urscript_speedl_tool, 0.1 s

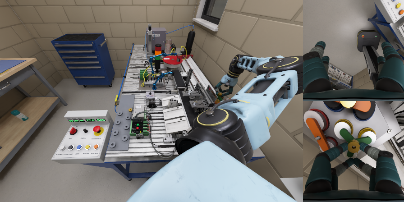R 482 462 528, 0 100 0, -76 0 65, 18, tips 19 -16 131, 19 18 131, -19 6 127, -19 -5 127. L -445 266 -68, 0 100 0, 70 0 72, 112, tips 19 66 131, 19 -66 131, -19 -66 131, -19 66 131. Base. Head -46 46. Camera 570, 0 72 70, 100 0 0

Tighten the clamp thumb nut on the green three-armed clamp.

speedl(in_tool([0.006, -0.028, 0.000, -0.01, -0.01, 1.63]), a=5) # right
rq_move(249) # right
set_thumb([0.000, 0.000, 0.000]) # right
set_index([0.000, 0.000, 0.000]) # right
set_middle([0.000, 0.000, 0.000]) # right
set_ring([0.000, 0.000, 0.000]) # right
speedl(in_tool([0.000, 0.000, 0.000, 0.00, 0.00, 0.00]), a=5) # left
rq_move(0) # left
set_thumb([0.000, 0.000, 0.000]) # left
set_index([0.000, 0.000, 0.000]) # left
set_middle([0.000, 0.000, 0.000]) # left
set_ring([0.000, 0.000, 0.000]) # left
set_base([0.000, 0.000, 0.00])
set_head([0.00, 0.00])
